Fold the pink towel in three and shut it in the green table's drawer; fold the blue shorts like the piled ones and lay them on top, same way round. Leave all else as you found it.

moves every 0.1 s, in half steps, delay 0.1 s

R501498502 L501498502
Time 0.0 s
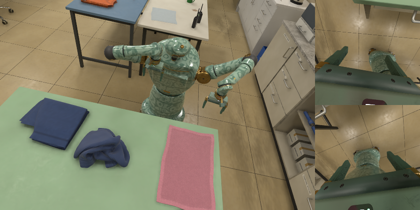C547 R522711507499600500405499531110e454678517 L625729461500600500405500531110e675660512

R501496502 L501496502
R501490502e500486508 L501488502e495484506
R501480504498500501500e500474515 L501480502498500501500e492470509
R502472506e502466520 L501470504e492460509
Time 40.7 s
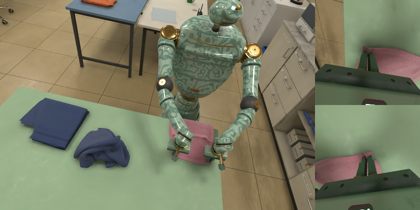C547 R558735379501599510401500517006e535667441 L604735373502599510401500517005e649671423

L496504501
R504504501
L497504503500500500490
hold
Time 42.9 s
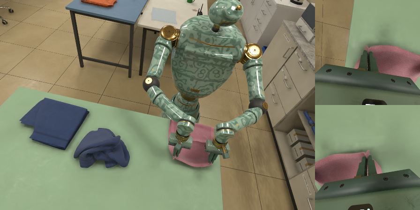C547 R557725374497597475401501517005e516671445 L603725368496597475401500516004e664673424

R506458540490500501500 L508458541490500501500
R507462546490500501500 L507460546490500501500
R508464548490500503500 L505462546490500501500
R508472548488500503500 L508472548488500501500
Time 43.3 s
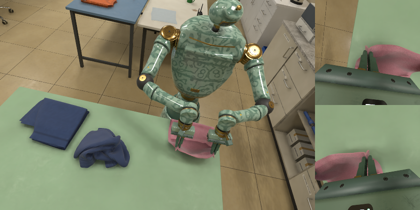C547 R559715382495594467401501517005e508670448 L604715376494594467401500516004e672672425

R508480550488500501500 L509482552488500501500
R509486552488500501500 L509486552488500501500
R509488552486500502500 L506486550486500502500
R510496547486500502500 L508494548486500502500
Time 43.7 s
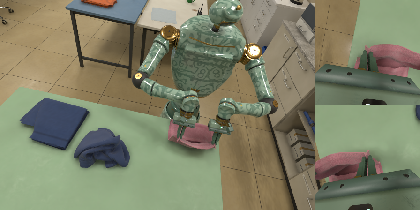C547 R560710393494591458401501517005e502671451 L606710387493591459401500516004e679672427

R509504545487500504500 L508504548488500501500
R509508545487500504500 L507508546488500501500
R509506543488500501500 L507508544488500501500
R504504528 L504504528492500500500
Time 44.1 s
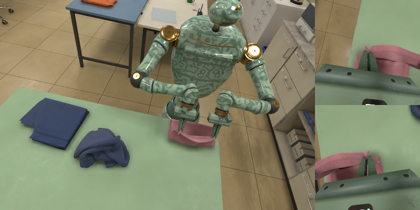C547 R562711403492586449401501517005e500674455 L608711397491586450401500516004e684675430

R500500508498500501500
hold
R500500500
hold
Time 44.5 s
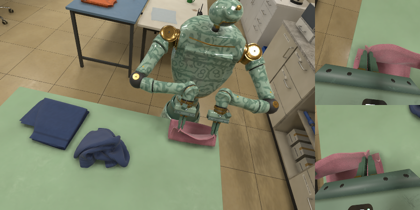C547 R563711406492584446401501516005e499675456 L608711400491584447401500516004e684677431

hold
hold
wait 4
R500500500 L500500500
R499500498 L501500498
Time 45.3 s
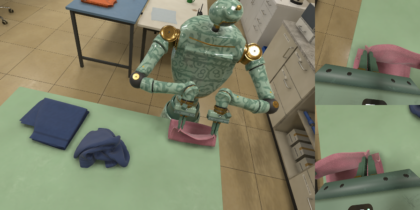C547 R563711406492584446401501516005e499675456 L608711400491584447401500516004e684677431

R499500496 L501500496 B498500500
R500500494 L500498494 B496500500
R500498492 L498498494 B495500500
R497498490 L498498492 B495500500
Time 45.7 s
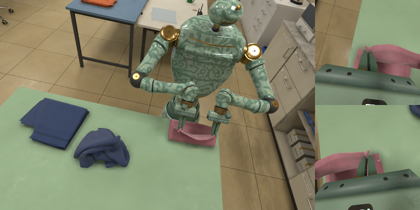C547 R563712406492584446401501516005e499675456 L608711400491584447401500516004e685676432

R497498488 L498500486 B494500500
R498498486 L497500484 B493500500
R498498486 L498498486 B492500500
R497498484e500492494 L497498484 B491500500
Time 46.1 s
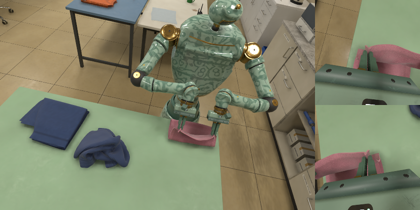C547 R563711406492584446401501516005e500674459 L608711400491584447401500516004e684676434

R497500482e502490491 L497498482 B490500500
R496500480e502494493 L496498480 B489500500
R496498478e505496496 L498498478 B488500500
R496498478500500500500 L495498476 B487500500
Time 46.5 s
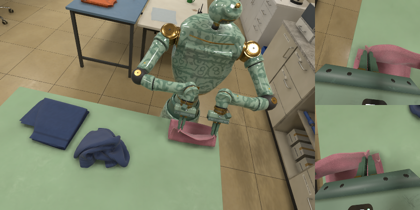C547 R563712406492584446401501517005e501673461 L608711400491584447401500516004e684676437

R495500476 L495498476 B487500500
R496500474 L496500474 B487500500
R496498472 L496500472 B486500500
R496498472 L496500472 B485500500
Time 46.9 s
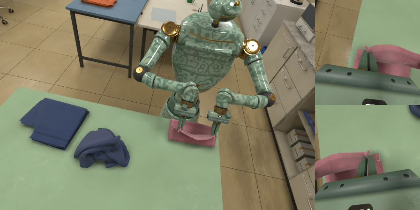C547 R563712406492584447401501517005e503672466 L608711400491584447401500516004e683675442

R494498473 L496498472 B484500500
R493498471 L495498470 B484500500
R495498470 L495498470 B484500500
R495500468 L495498468 B484500500
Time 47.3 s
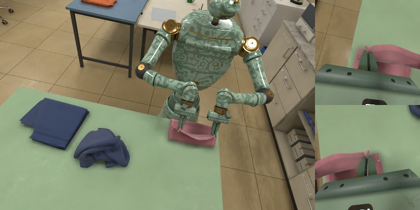C547 R562711406491584446401501517005e505671471 L608711400491584447401500516004e682674447

R495500468 L495498468 B483500500
R495498468 L495498468 B483500500
R495498468 L495498468 B483500500
R495498468500500500500 L494498466 B483500500
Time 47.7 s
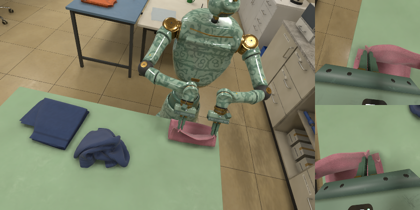C547 R563711406492584446401501516005e509670477 L608711400491584447401500516004e681673453

R495498468 L494498466 B482500500
R495498468 L495498468 B482500500
R495498468 L495498470 B483500501
R493498469 L495498468 B483500501
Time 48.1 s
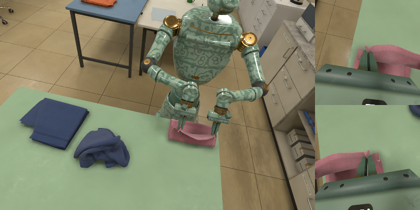C547 R563711406491584447401500516005e513669482 L608711400491584447401500516004e679672459

R495500468 L496500466 B483500500
R495498470 L495498468 B483500500
R495498470 L495498470e485488490 B484500500
R495498470 L495498470 B484500500
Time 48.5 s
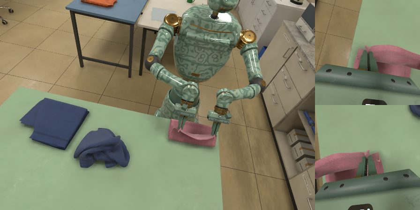C547 R563711406492584446401501516005e518668487 L608711400491584447401500516004e676671465

R495498470 L495498470 B485500500
R494498473 L496498472 B485500500
R495498474 L496498474 B486500500
R495500476 L495498476 B487500500
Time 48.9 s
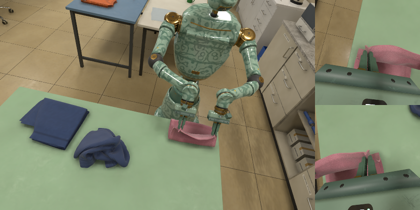C547 R563711406491584446401500516005e523666492 L608711400491584447401500516004e673669470

R497498476 L497498476 B487500500
R495498476 L498498478 B488500500
R496498480500500500500 L496498480 B489500500
R499498482 L496498480 B489500500
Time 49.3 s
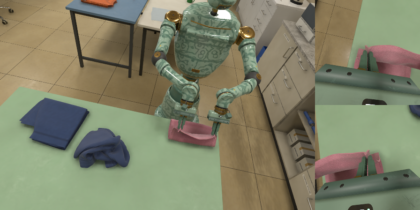C547 R563711406492584446401500516005e527665495 L608711400491584447401500516004e670667474

R497500482 L497498482 B490500500
R498498486 L498496486 B491500500
R498498486 L498498486 B492500500
R499498488 L498500486 B493500500
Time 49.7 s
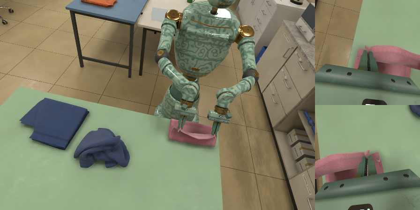C547 R563712406491584447401500516005e532663498 L608711400491584447401500516004e667666478

R499498490 L499498488 B494500500
R497498490 L500498492 B495500500
R498498494 L498498494 B496500500
R501498496 L498498494 B497500500
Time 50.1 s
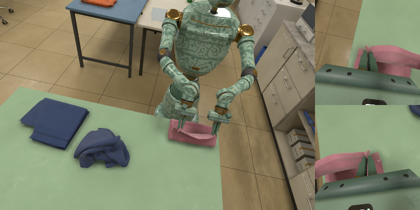C547 R563711406492584446401501516005e535662500 L609711400491584447401500516004e665665480

R499500496
hold
L502500499499500498500
hold
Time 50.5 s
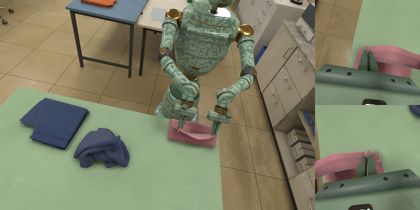C547 R563711406492584446401500516005e536662500 L608711400491584447401500516004e664665481

hold
hold
R501504512492500502500 L503504512492500500500
R500508523484500503500 L504508522484500503500
R500510529480500504500 L504510528480500504500
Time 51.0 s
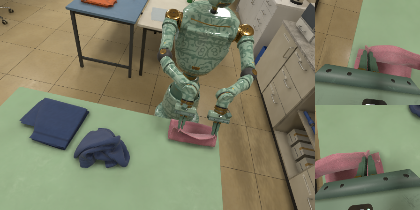C547 R563712407491583445401500516005e534663501 L609712400492583445401501516004e666666481

R500508529480500504500 L504510528480502504500
R502510529482500503500 L506512527482502503500
R502512529482500503500 L506512527482500503500
R504516526480500504500 L505516524480500504500
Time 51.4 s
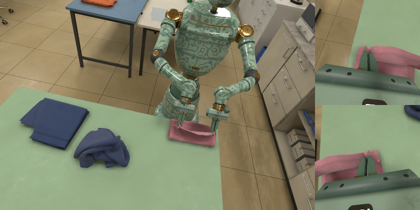C547 R563714413489574434401500517005e525670506 L610714406489574434401500517004e675672485

R502518522478500504500 L502520522478500502500
R504520520476500503500 L502522522476500503500
R504522522476500503500 L504522522476500505500
R502522522476500505500 L502522522476502505500
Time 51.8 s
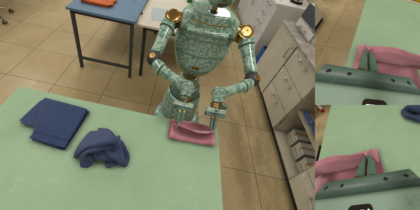C547 R564718418487562423401500517005e521676512 L611718411488562423401500516004e681679489

R504522522476500505500 L502522522476502503500
R506522519478500502500 L504522520478500502500
R505522515480500504500 L501522518480500504500
R502522514482500503500 L503522516482500503500
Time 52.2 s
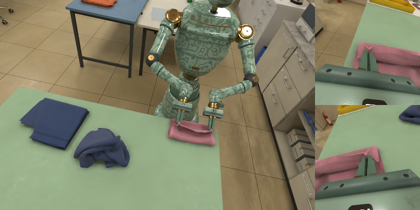C547 R565723422485548413401500517005e520684517 L612723415485548413401500517004e684686495

R502520514482498503500 L502522514482500503500
R503512510 L500512508488500501500
R501504504496500501500
hold
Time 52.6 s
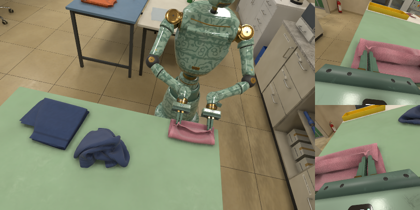C547 R565727425485538409401500516005e520688520 L612727418485537408401500517004e684690499

hold
hold
hold
R498498501490500501500e502500499 L502500501490500501500e500500500
R498498501478500504500 L502500501480500504500
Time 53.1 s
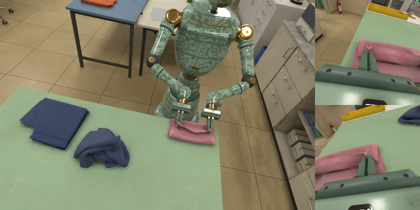C547 R565727425485537409401500516005e521688520 L612727418485537408401500517004e684690499

R498500501474500505500 L502500499476500505500
R498500501476500503500 L502502501476500503500
R498500501476500503500 L502500501476502503500
R499500502476500505500 L501500502476502505500
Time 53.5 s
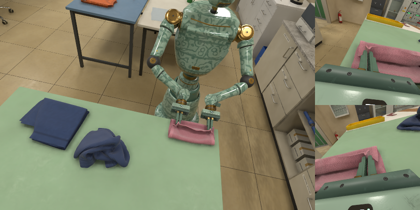C547 R564728425484522404401500517005e523690522 L612728418484522404401500516004e683693501

R499498502484500503500 L500500500484500503500
hold
hold
hold
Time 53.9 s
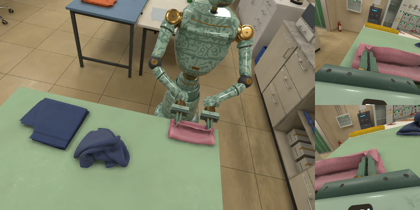C547 R564728425483510402401500517005e525693523 L613728418483511402401500517004e681695503

hold
R497500503500500500508 L506498500500500500510
R493500504500500500521 L511498501500500500522
R491500505 L511498503
R491498505500500500514 L511498503500500500536
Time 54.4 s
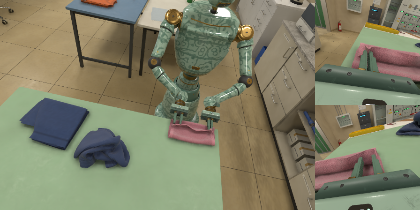C547 R563728425483510402401500517026e524693524 L614728418483511402401500517004e682695503

R492500507 L511498501
R492500509502498501500 L509498503
R498498521504498501500 L509498518504500499500
R504494534508500498500e477500513 L508496535508500498500
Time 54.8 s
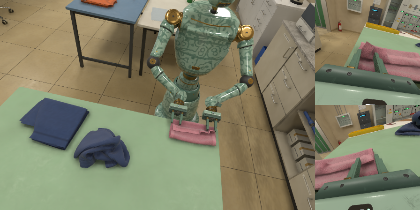C547 R561728427484511402401500516040e522693525 L616728418483511402401500517040e685694504

R506494542510502497500e477502515 L507494544510498499500
R507494544508500500500e478504519 L507494544510498499500
R506496542508500500500e481506520 L506494542508500498500
R508494541510500499500e482506518 L508494541510500497500
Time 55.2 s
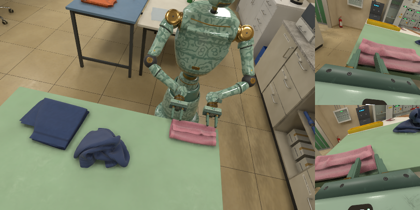C547 R562727435484517403401500516040e517693528 L617727427484518403401500516040e690695507

R507488538516502497500e483500513 L506488536516500497500e524492503
R505482530522502496500 L507480529522500498500e522486498
R504478526526500495500 L504476528526498496500e518488497
R504478528528500496500 L504478528526498495500e513490496
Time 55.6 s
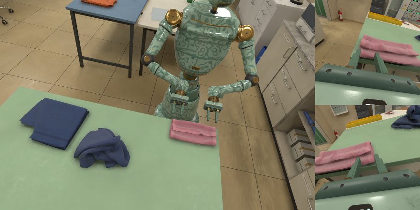C547 R564724443484529406401500517040e513693531 L619724435484529406401500517040e696694508

R504476528528500496500 L504478528526500495500
R506478527526500495500 L506478527526500496500
R504478528526502496500 L504476528526500496500
R504480526524502497500 L504478526526500495500
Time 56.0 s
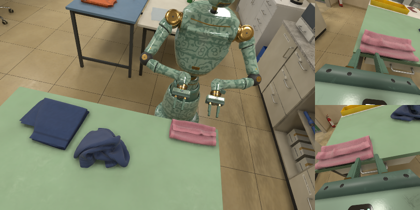C547 R565720449486548413401500516040e510692532 L620720441485547413401500517040e698692508

R505486517516500497500 L503486516516500497500
hold
hold
hold
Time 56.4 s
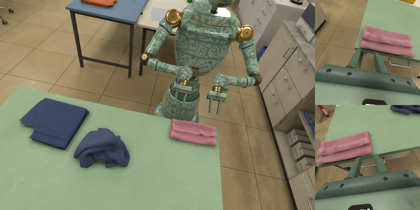C547 R566717453487558420401500516040e510692532 L621717444486558420401500517040e698691507

R496510501498492509500
R494518502497482518500
R494520500496480522500e478480496
R494520502499480523497
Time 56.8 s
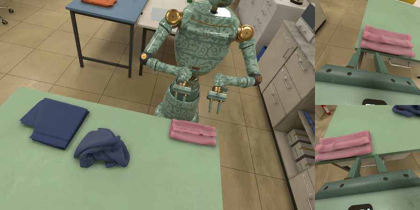C547 R565719453488556418401493510040e508691532 L621717444486558419401500517040e698691507

R494522502499480523497
R494522502498478521500
R494522502498478521500
R494522502498480521500
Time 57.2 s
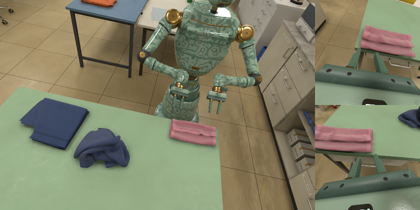C547 R564724453492553416403477495037e505687531 L621717444486558419401500517040e698691507

R496522501499480523500
R497520503499480523500
R494520502498480521500
R494522502498478521500
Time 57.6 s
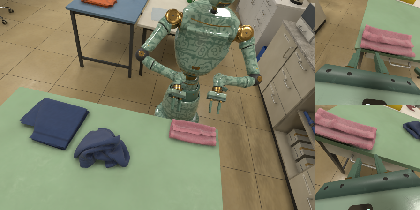C547 R563729453496550414410460481037e502685531 L621717444486558419401500517040e698691507

R496522501498478521500e490484493
R494520502498480521497e491484490
R494520502498480521497e492486494
R494520502498480521500e494488495
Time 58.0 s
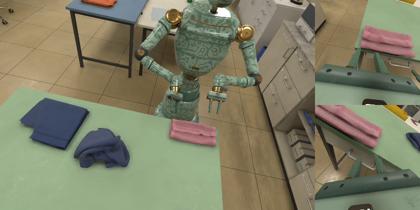C547 R562734453501549413422446469034e500682530 L621717444486558419401500517040e698691507

R495522504497480524500
R497522503499480523500
R496522501498480521500
R496520501498478521500
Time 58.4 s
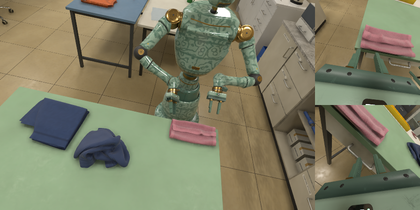C547 R561738454506548412438433459034e499680529 L621717444486558419401500517040e698691507

R494520502498478521500
R494520502498480521500
R496522501498480521500
R496522501499480523500
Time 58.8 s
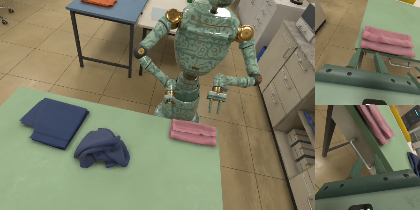C547 R560743454512547413457423452034e499678528 L621717444486558419401500517040e698691507

R494520502499480523500e502486487
R496520501498480521497e504486484
R496522501498480521500
R494520502498482521500
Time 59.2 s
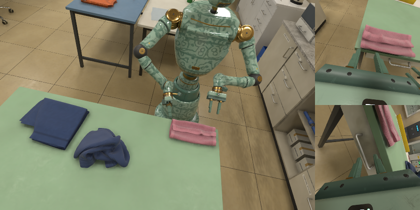C547 R559748454518548414478417449033e499676525 L621717444486558419401500517040e698691507

R496510501500488513500
R501502502
hold
R500500500500500500500
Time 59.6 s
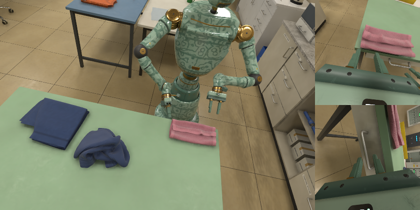C547 R558751454521550416491415448031e500675524 L621717444486558419401500517040e698691507

hold
hold
R501498502
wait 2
R502508487
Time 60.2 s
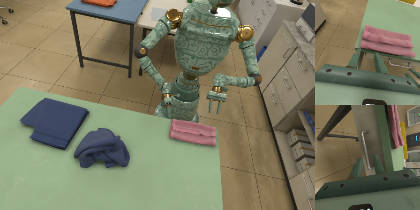C547 R558751454521550416491415448031e500675524 L621717444486558419401500517040e698691507

R505518474
R507520469
R507518469
R505516476
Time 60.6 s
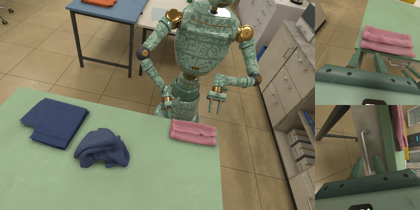C547 R559755449521550416491415448031e503677522 L621717444486558419401500517040e698691507

R506512479
R505510482
R506508484
R501506489
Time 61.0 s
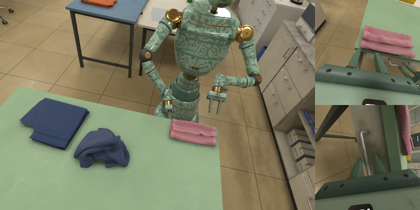C547 R560758444521550416491415448031e508679520 L621717444486558419401500517040e698691507

hold
hold
R501498502500500500469
hold
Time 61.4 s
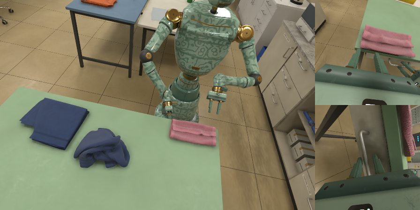C547 R561758443521550416491415448029e509679520 L621717444486558419401500517040e698691507

hold
hold
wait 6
R501492502
R503490510497500503500
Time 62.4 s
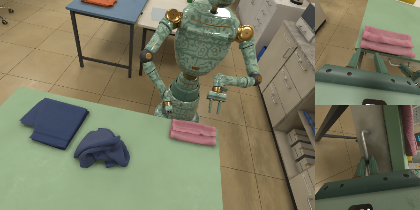C547 R561759444521550416491416447012e509680520 L621717444486558419401500517040e698691507

R503490518
R506488527
R509488539
R510490549494500502500
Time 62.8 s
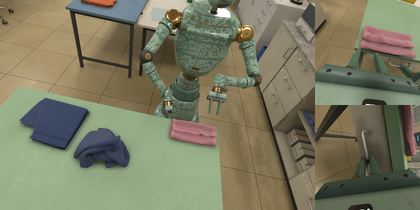C547 R561759445520550415491415448012e509680521 L621717444486558420401500517040e698691507

R512490555
R513492559496498501500
R513494559
R513494559
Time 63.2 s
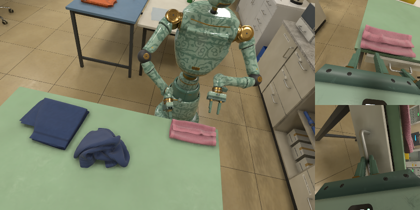C547 R562759453519548414491414450012e506683525 L620717444486558420401500517040e698691507

R511494559
R511496559
R513496559
R514498561
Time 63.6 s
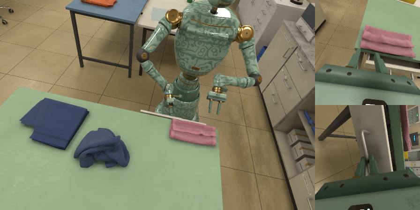C547 R564759462518547414491413451012e504685530 L621717444486558420401500517040e698691507

R514498561
R514500561
R514500561
R512500563
